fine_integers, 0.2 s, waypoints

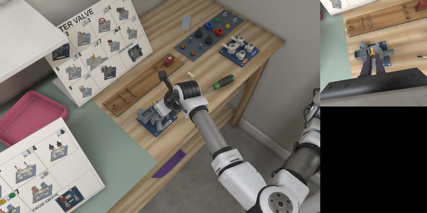R 680 249 100, 50 -1 -87, -1 -100 0, 12. Base. Camera 299 631 931, 38 -39 -84, -71 -70 0
68023,24906,9977,30277,-128,8119,1215,0,0,0

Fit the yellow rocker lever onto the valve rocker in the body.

68323,25119,9461,30296,-197,8153,0,-2,0,1
